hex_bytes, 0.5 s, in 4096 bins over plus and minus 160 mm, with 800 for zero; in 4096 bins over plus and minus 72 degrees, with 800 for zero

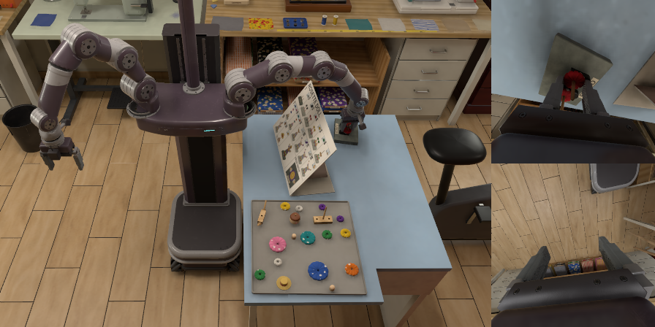R -625 1125 977, 0 100 0, 100 0 1, 94. L 489 1320 1395, -2 98 21, -100 0 -9, 38. Base. Camera 1374, 1 75 66, 100 -1 0

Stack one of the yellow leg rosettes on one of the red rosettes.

8008008008008008000007EE7FE78580080080070A800800800
